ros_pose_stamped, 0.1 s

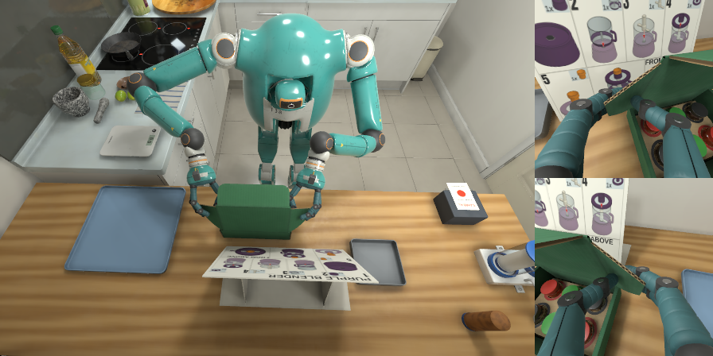R 571 -252 170, 80 24 -55, 29 -96 1, 13, tips 0 -16 145, 12 6 147, -12 21 147. L 571 43 168, 80 -24 -55, -29 -96 0, 14, tips 0 18 145, 12 -6 147, -12 -21 147. Base. Camera 889 -41 882, -53 -3 -85, -4 100 -1
right_pose: {position: {x: 0.5710, y: -0.2525, z: 0.1701}, orientation: {x: -0.871, y: -0.133, z: -0.468, w: 0.066}}
right_gripper: {position: 0.0128}
right_thumb: {thumb_x: 0.0000, thumb_y: -0.0163, thumb_z: 0.1449}
right_index: {index_x: 0.0115, index_y: 0.0062, index_z: 0.1467}
right_middle: {middle_x: -0.0115, middle_y: 0.0212, middle_z: 0.1473}
left_pose: {position: {x: 0.5708, y: 0.0428, z: 0.1678}, orientation: {x: 0.871, y: -0.126, z: 0.469, w: 0.069}}
left_gripper: {position: 0.0141}
left_thumb: {thumb_x: 0.0000, thumb_y: 0.0179, thumb_z: 0.1453}
left_index: {index_x: 0.0115, index_y: -0.0058, index_z: 0.1466}
left_middle: {middle_x: -0.0115, middle_y: -0.0209, middle_z: 0.1475}
base: {forward: 0.0000, left: 0.0000, turn_left: 0.000}

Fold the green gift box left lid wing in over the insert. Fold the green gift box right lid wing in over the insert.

right_pose: {position: {x: 0.5626, y: -0.2431, z: 0.1706}, orientation: {x: -0.862, y: -0.086, z: -0.498, w: 0.043}}
right_gripper: {position: 0.0000}
right_thumb: {thumb_x: 0.0000, thumb_y: 0.0007, thumb_z: 0.1379}
right_index: {index_x: 0.0115, index_y: -0.0048, index_z: 0.1407}
right_middle: {middle_x: -0.0115, middle_y: 0.0052, middle_z: 0.1413}
left_pose: {position: {x: 0.5623, y: 0.0326, z: 0.1684}, orientation: {x: 0.861, y: -0.082, z: 0.500, w: 0.050}}
left_gripper: {position: 0.0000}
left_thumb: {thumb_x: 0.0000, thumb_y: 0.0009, thumb_z: 0.1383}
left_index: {index_x: 0.0115, index_y: 0.0042, index_z: 0.1406}
left_middle: {middle_x: -0.0115, middle_y: -0.0029, middle_z: 0.1415}
base: {forward: 0.0000, left: -0.0002, turn_left: 0.000}
